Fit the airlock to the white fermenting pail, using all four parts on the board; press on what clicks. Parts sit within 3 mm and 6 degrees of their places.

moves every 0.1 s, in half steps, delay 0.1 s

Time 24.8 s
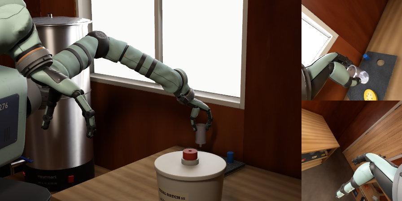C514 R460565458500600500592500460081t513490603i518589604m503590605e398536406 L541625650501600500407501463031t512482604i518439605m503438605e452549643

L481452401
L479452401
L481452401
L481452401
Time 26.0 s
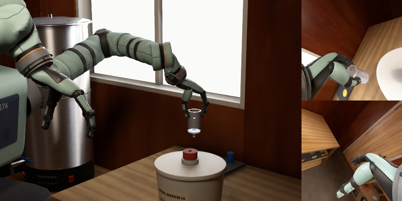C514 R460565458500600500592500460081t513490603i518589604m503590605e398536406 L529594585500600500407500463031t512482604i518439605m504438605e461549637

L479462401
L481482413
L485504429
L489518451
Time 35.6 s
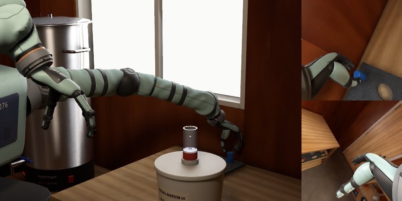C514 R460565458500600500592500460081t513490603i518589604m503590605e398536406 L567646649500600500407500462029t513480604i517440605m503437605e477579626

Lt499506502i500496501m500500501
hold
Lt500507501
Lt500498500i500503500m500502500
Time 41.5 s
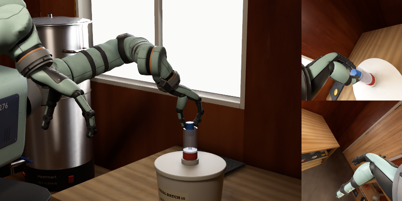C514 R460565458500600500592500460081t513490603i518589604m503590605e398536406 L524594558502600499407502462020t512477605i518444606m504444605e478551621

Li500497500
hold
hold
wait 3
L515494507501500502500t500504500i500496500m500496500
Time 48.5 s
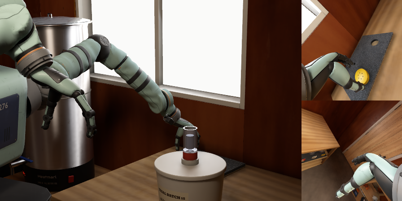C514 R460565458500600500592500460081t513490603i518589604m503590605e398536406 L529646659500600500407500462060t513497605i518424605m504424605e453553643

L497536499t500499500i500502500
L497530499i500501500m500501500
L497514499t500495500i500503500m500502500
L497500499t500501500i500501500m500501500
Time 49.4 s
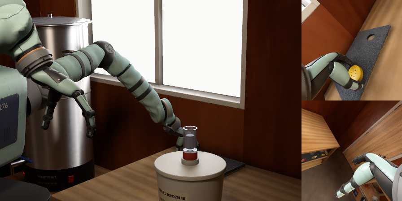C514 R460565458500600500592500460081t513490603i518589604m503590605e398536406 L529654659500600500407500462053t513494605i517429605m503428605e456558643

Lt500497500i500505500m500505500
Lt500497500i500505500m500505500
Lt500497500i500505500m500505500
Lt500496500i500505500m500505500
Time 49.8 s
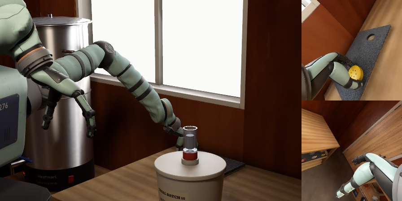C514 R460565458500600500592500460081t513490603i518589604m503590605e398536406 L529654659500600500407500462043t513491605i517435605m503435605e456558643

Lt500501500i500501500m500505500
Lt500495499i500503499m500501499
Lt500488499i500507499m500502499
L497494499t501481497i500510498m500503498
L497486499t501483498m500505499
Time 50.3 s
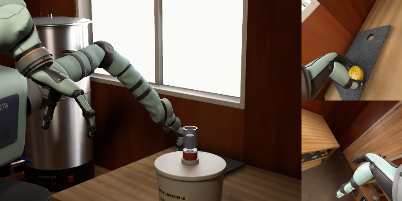C514 R460565458500600500592500460081t513490603i518589604m503590605e398536406 L529654659500600500407500462041t513491605i517438605m503437605e456558643

L496472495t501483497i500512497m500507498
L496454482
L495438468i499512498
L494430447
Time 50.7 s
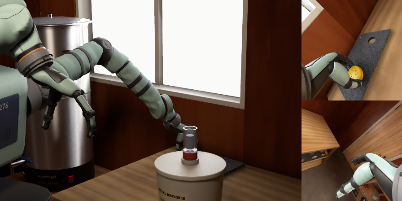C514 R460565458500600500592500460081t513490603i518589604m503590605e398536406 L529649657500600500407500462038t513489604i518439605m503437605e454554643

L493430428
L493434417
L493438411e480484503
L494440408
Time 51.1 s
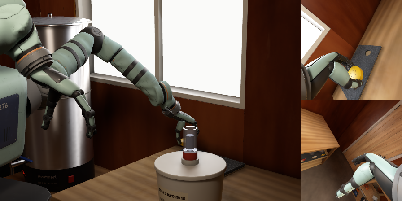C514 R460565458500600500592500460081t513490603i518589604m503590605e398536406 L529636646500600500407500462038t513489604i517438605m503437605e448546643

L494442407
L492442407
L494440407
L494440408
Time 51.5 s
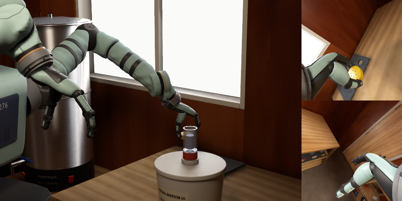C514 R460565458500600500592500460081t513490603i518589604m503590605e398536406 L527621623500600500407500462038t513489604i517438606m503437605e445544643

L494440408
L494440408
L493440409
L493440409
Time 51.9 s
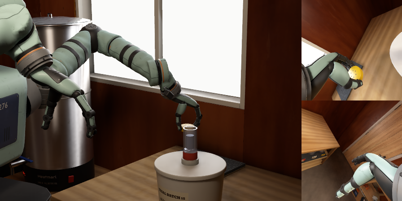C514 R460565458500600500592500460081t513490603i518589604m503590605e398536406 L527610605500600500407500462038t513489604i517438606m503437605e450545642

L494440408
L495440410
L493442411
L493446409e568502446
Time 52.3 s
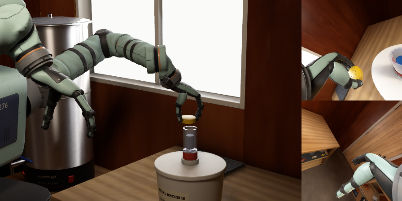C514 R460565458500600500592500460081t513490603i518589604m503590605e398536406 L526596583500600500407500462038t513489604i517438606m503437605e462549637

L494454408e567498438
L494476419
L494500436
L496514459
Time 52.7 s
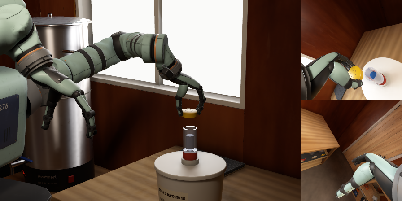C514 R460565458500600500592500460081t513490603i518589604m503590605e398536406 L525587563500600500407500462038t513489604i517438606m503437605e475549624

L495522481
L496514495
hold
hold
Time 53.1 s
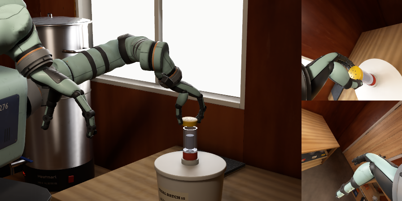C514 R460565458500600500592500460081t513490603i518589604m503590605e398536406 L524591557500600500407500462038t513489604i517438606m503437605e479551620

hold
hold
hold
L496498501
hold
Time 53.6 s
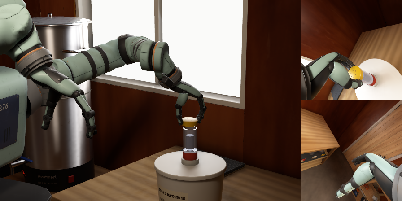C514 R460565458500600500592500460081t513490603i518589604m503590605e398536406 L524591557500600500407500462038t513489604i517438606m503437605e479551620

hold
L498496501
hold
L498498501499500498500
L500504500494500496500
L502508499492500495500
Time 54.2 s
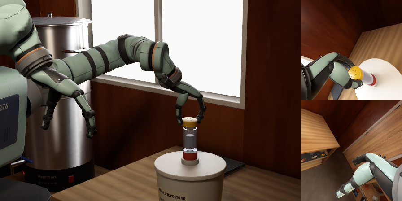C514 R460565458500600500592500460081t513490603i518589604m503590605e398536406 L524591558500600500407500462038t513489604i517438606m503437605e479551620

L498508501
L496506501497500499500
L500502500
L502500499
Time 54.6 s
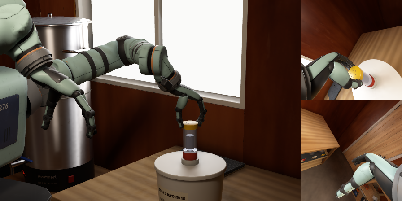C514 R460565458500600500592500460081t513490603i518589604m503590605e398536406 L525594558503600496407501462038t513489604i517438606m503437605e478552622

L499498498
L495498498
hold
L496498501
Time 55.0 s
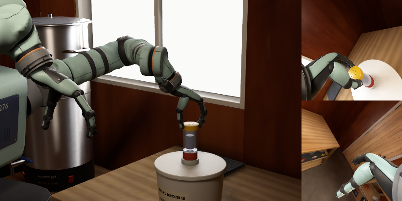C514 R460565458500600500592500460081t513490603i518589604m503590605e398536406 L525594557503600495407501462038t513489604i517439606m503437605e478553622

L496500501
L498502501
Li500512497m501506499
hold
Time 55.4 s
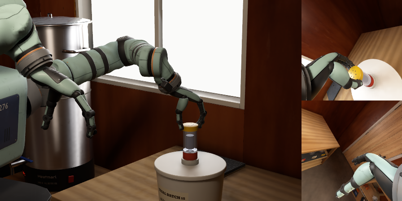C514 R460565458500600500592500460081t513490603i518589604m503590605e398536406 L525595557503600495407501462038t513489604i517438606m503437605e478553622

hold
L497500499t502473494i499517495m500509498
L497506499t503463489i499523492m500512497
L498508501
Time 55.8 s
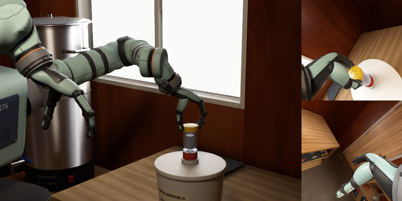C514 R460565458500600500592500460081t513490603i518589604m503590605e398536406 L525595557503600495407501462038t513489604i518439605m504438605e478553622

L496508501t503462487i499524491m501513496
L498510501
L498512501
hold
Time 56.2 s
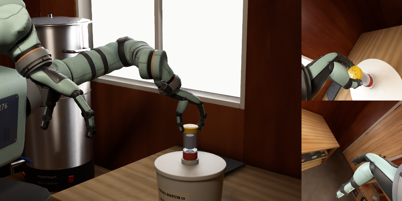C514 R460565458500600500592500460081t513490603i518589604m503590605e398536406 L525596557503600495407501462037t513488604i517439605m504438605e478553622

hold
L498504501
L498498501
L496492501
L496486501
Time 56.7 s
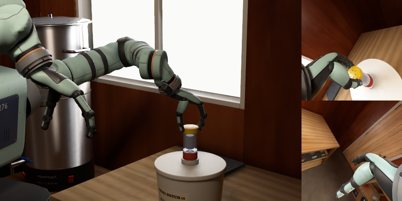C514 R460565458500600500592500460081t513490603i518589604m503590605e398536406 L525596557503600495407501462037t513488604i517439605m504438605e479553622

hold
hold
hold
L496494501t502480496i500513497m500507498
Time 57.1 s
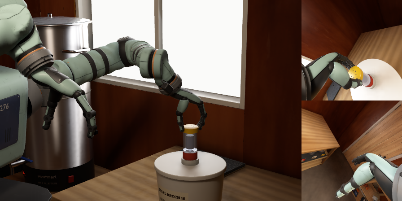C514 R461565458500600500592500460081t513490603i518589604m503590605e398536406 L525596557502600495407500462037t513488604i517439605m504438605e478553622

L496498501t500501500i500501500m500501500
Li500499500m500499500
L497498499t500501500i499499500m500498500
L497498499t500501500i499498500m500498500
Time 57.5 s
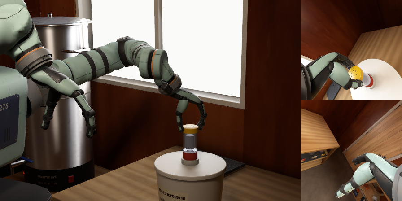C514 R460565458500600500592500460081t513490603i518589604m503590605e398536406 L525596557503600495407501462041t513491604i518438605m504437606e478553622

Lt500502500i500498500m500497500
Lt500506500i500491500m500492500
L497490499t500502500i500493500m500494500
L497472499t500505500i500490500m500491500
L493450498t500508500i500488500m500488500
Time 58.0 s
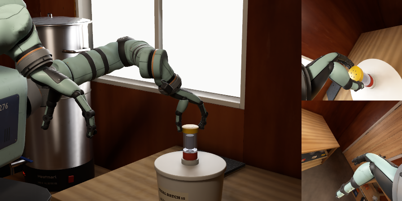C514 R460565458500600500592500460081t513490603i518589604m503590605e398536406 L525596557503600495407501462051t513495604i517431606m504431606e478553622

L483430495t500510500i500489500m500489500
L476424492t500507500
L471440491
L475460490
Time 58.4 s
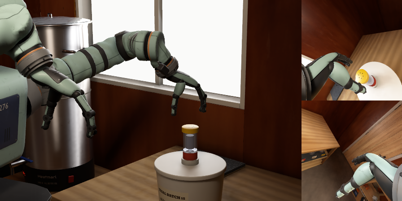C514 R460565458500600500592500460081t513490603i518589604m503590605e398536406 L522582556503600495407501462074t513504605i517417606m504418606e477548621

L485480495
Lt500499500
hold
hold
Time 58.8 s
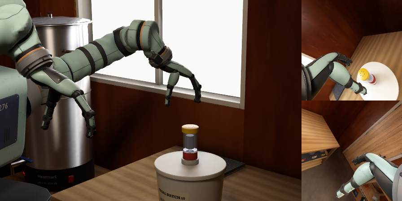C514 R460565458500600500592500460081t513490603i518589604m503590605e398536406 L519577555503600495407501462075t513505605i517417606m504417606e477545620

hold
hold
hold
hold
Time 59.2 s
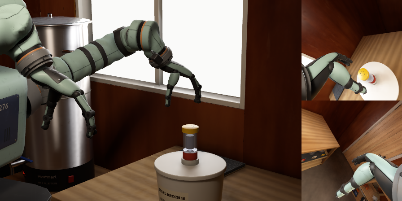C514 R460565458500600500592500460081t513490603i518589604m503590605e398536406 L519577555503600495407501462075t513504605i517417606m504417606e477545620

hold
hold
hold
hold
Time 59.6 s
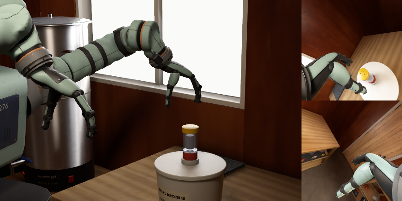C514 R460565458500600500592500460081t513490603i518589604m503590605e398536406 L519577555503600495407501462075t513504605i517417606m504417606e477545620

done
